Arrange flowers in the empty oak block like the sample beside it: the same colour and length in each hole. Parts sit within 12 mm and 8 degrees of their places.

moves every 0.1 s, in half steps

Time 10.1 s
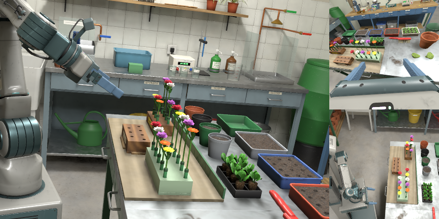C516 R474560508575555537540507409110e383523561

hold
B500500502
B500500508
B500500517
B500500527
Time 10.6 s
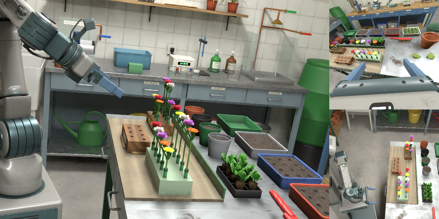C516 R474560510575555538542507409110e383523561

B500500535
B500500542
R500500502 B500500549
B500500556
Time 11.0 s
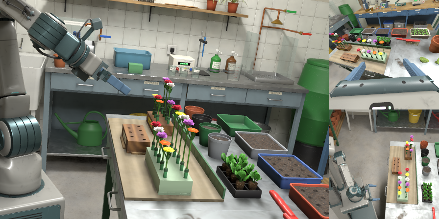C516 R476560518571555545550507414110e379523559

B500500563
B500500569
B500500574
B500500578
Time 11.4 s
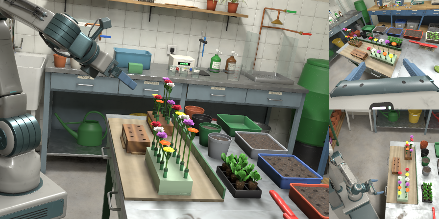C516 R476560535560555559567507426110e374523556

B500500582
B500500585
B500500588
B500500589
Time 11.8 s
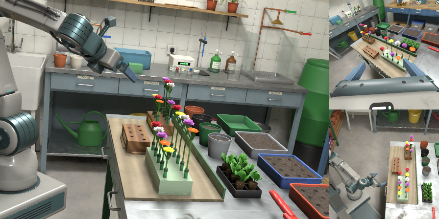C516 R473560553546555570581507441110e368523551

B500500590
B500500589
B500500588
B500500586
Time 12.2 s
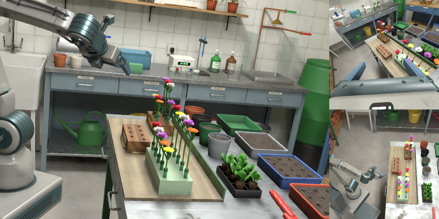C516 R465560572527555579593507464110e363523545

B500500583
B500500579
B500500574
B500500568
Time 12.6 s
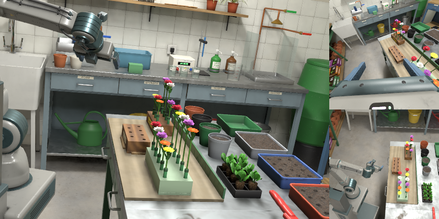C516 R453560588508555583599507486110e361523538

B500500562
B500500556
B500500549
B500500542
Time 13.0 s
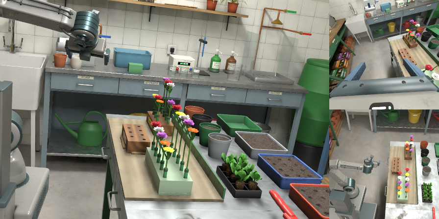C516 R441560598492555583600507505110e360523532

B500500533
B500500525
R502500500 B500500517
B500500509
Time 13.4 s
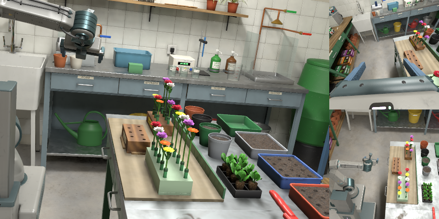C516 R435560602486555583599507513110e360523530

B504500507
B514500515
B527501531
B539502548
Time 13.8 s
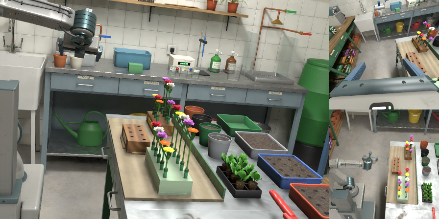C516 R431559608482554582598507517110e359523533

B549503560
R498500502 B557504568
B563504574
B565504576
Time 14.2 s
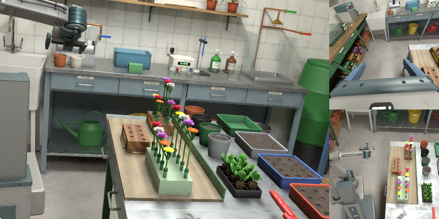C516 R409560636467555577593507536110e352523548

B564504575
B560504572
B554504565
B546503554
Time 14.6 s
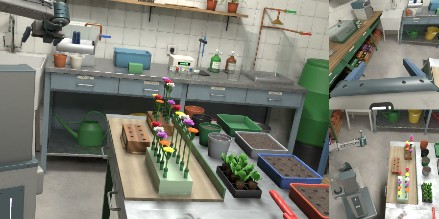C516 R379560662452555568584507554110e342523564

B535502540
B522501524
hold
R504498496
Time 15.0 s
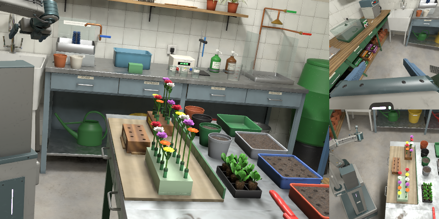C516 R366560670446555564579507561110e337523570

hold
R502500500
hold
hold
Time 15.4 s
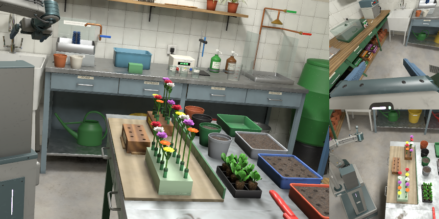C516 R367560670446555564579507561110e337523570

hold
hold
B500500500
R506500502500502502500
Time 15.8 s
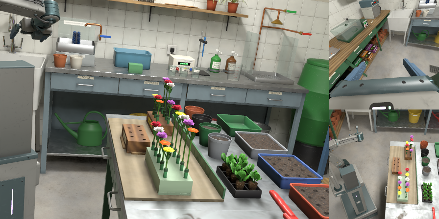C516 R367560670446555564579507561110e337523570

R522498506500506504500
R545498510501514508500
R573500514501522512500
R599504516501528516500
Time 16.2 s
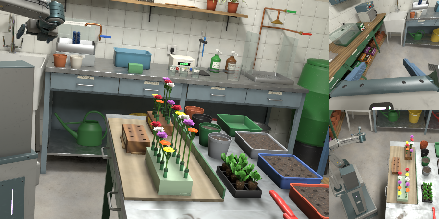C516 R373559671448552568583510555110e340521573

R625508516501536518500
R648514510502544520500e550484548
R669524497500552522500e558486553
R690536479498558522500e563490561
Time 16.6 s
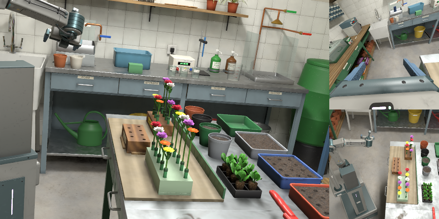C516 R400561673462545581592521532110e350518583

R704550460496564520500e567494567
R712560434493568517500
R710568406491572515500
R704572380487574511500
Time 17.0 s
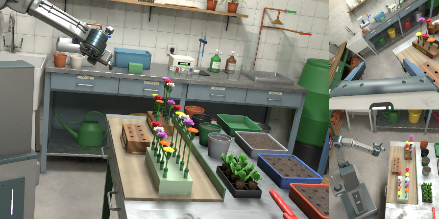C516 R446574660499546589591536482110e365518598

R690572354483574507500e579516568
R672566333480572504500e579522570
R647556321478570500500e575528566
R623542311476568498500e572530556
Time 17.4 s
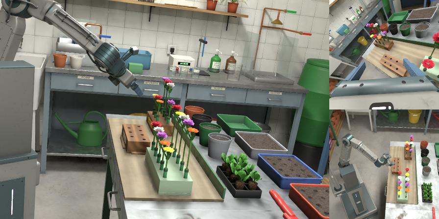C516 R481587628539557573569534436110e381522612

R599526313472562494500e566532551
R576512323472556494500e561534547
R557500338473550492500e555536542
R540488355475542492500e547534538
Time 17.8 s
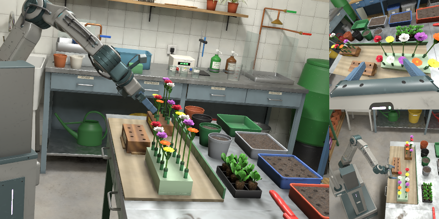C516 R498590592564565541539518410110e395529621

R526480378477534492500e540530531
R518478403481528492500e532526527
R512480429485522493500e524522522
R506484452488514495500e515516515
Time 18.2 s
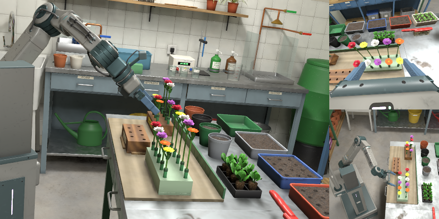C516 R502587572572566519522505402110e402535626

R502490474492508497500e507508509
R501496490
hold
hold
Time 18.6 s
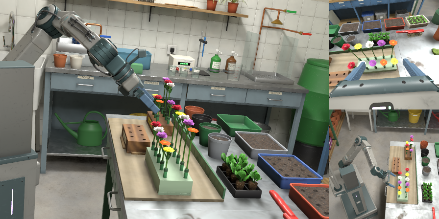C516 R502585567574566512517500401110e403536627

hold
R514514503500500498460
R529532508502498498460
R547552514502498496460
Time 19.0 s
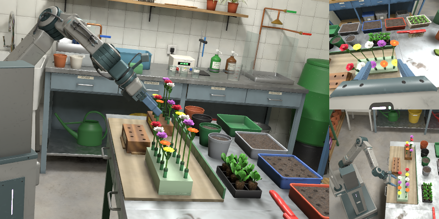C516 R506589568575565514517500402066e405537627

R559562515502498496460
R563566517500498494460e556544502
R559564515500498494478e554544502
R545548512e540534501
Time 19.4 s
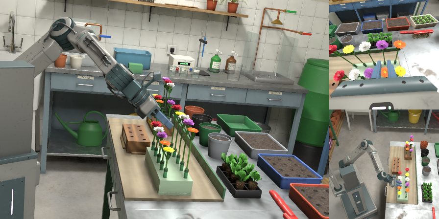C516 R517601571577562515519500402016e416545627

R527530508e524522498
R514514503e512512499
Re504504498
R500500500
hold
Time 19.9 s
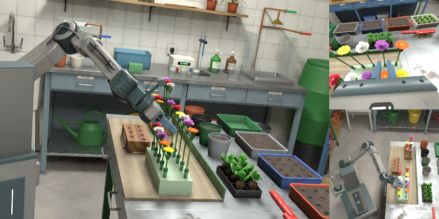C516 R522605572577562515519500402016e419548627

R502502502
R514512503
R530524506
R545536510500498500500
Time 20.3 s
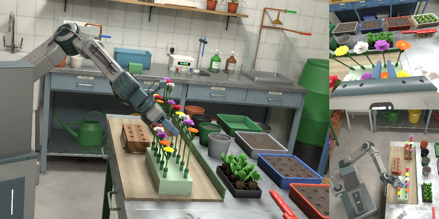C516 R524607573577562515519500402016e421550627

R553540512
R543536509
R532526507e522530502
R514512503
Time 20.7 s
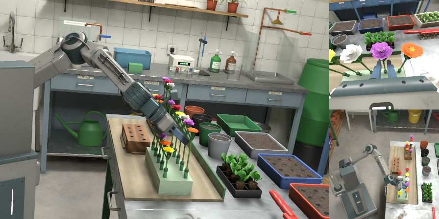C516 R533614575577562516520500402016e427557625

hold
hold
R500498500500500500497
R500500500500500500496
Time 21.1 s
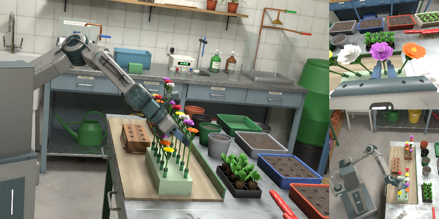C516 R534615575577562516520500402015e428558626

R500500500
R500500500500500500497
hold
R500500500500500500497
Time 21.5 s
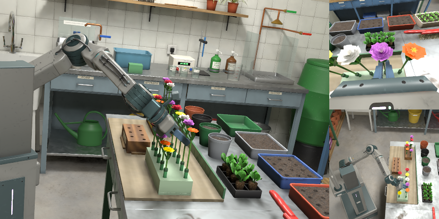C516 R534615575577562516520500402007e428558626

hold
hold
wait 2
R500498500500500500508
hold
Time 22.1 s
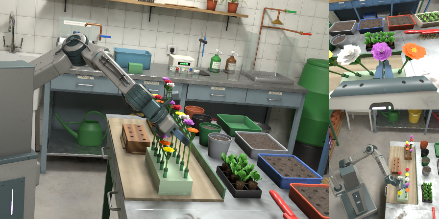C516 R534615575577562516520500402004e428558626

hold
hold
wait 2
R500478500
R500452500
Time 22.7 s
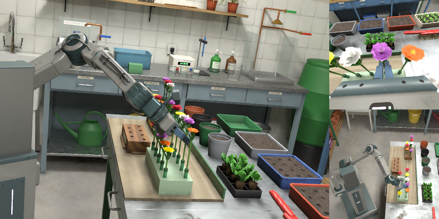C516 R534612575577562516520500402005e428557625

R498432500
R498426500e484478497
R494414502e478474498
R484402505e470466500
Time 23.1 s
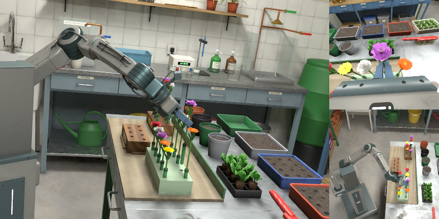C516 R533596575577562516520500402005e424552625

R469394516e455456509
R455398533e442452520
R447414558e429454535
R444432576e420460546
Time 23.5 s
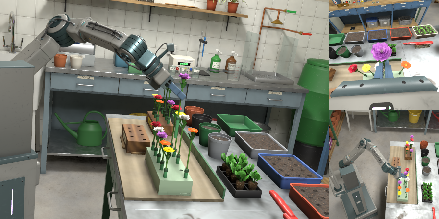C516 R524576583577562516520500402005e412543628

R446452594e419470556
R452470605500500500500e421482562
R457486613e425492564
R459498615e429500563
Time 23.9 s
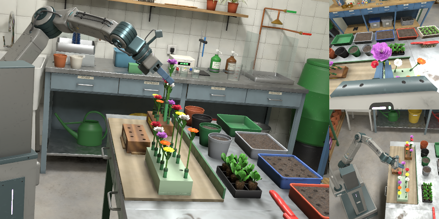C516 R514571605577562516519500402005e396538641

R463506615e433508563
R465512616e439516563
R467518614e441522562
R469524614e443528560
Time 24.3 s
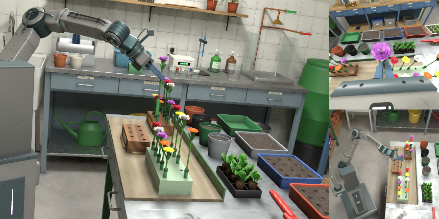C516 R508573626577562516520501402005e383541654

R469530612e445532556
R467534612e448536554
R467538610e448540554
R465542608e450542550
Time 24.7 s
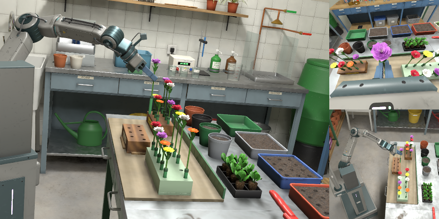C516 R500581652577562516519501402005e372548665

R466548604e450544548
R464556599e450546544
R465562590e455546541
R466568578
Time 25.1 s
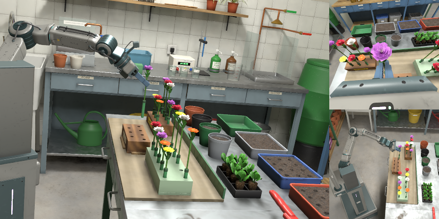C516 R493593672577562516520501402005e362558675

R476560550
R486546525
R495524508
R498510502500500500500
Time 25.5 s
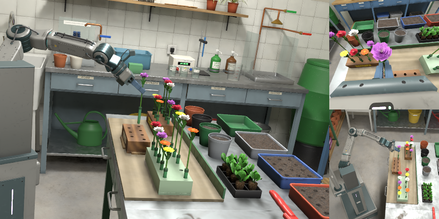C516 R491601677577562516520501402005e358562678

hold
hold
R502504504
R506510506
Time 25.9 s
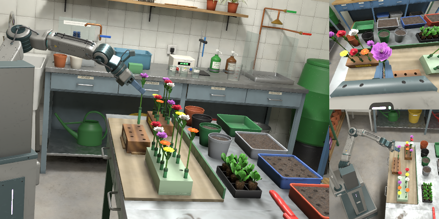C516 R491601677577562516520501402005e358562678

R506516506
R502518502
R498520498
R498524498e502512506
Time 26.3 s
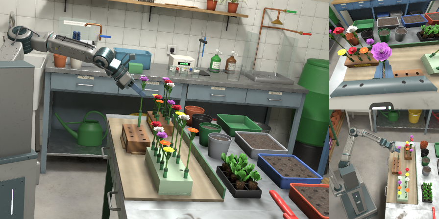C516 R491605678577562516520501402005e359563679

R500534500
R500544500
R500540500
R500530498
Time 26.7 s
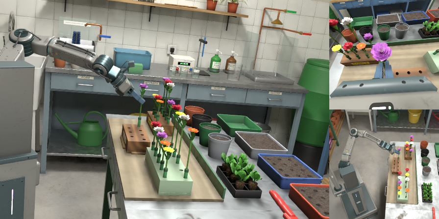C516 R491613678577561516520501402005e360566680

R500516500
hold
hold
R500500498500500500511
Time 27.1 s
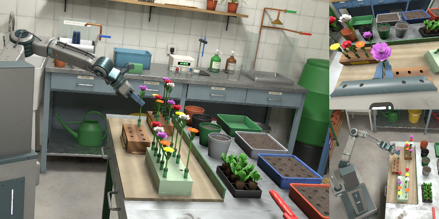C516 R492614678577562516520501402009e360567681

hold
hold
hold
hold
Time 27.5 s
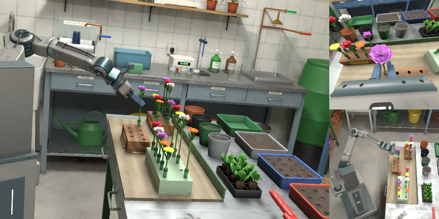C516 R492615678577562516520501402016e360567681

hold
hold
R482486499
R466470493e464486493
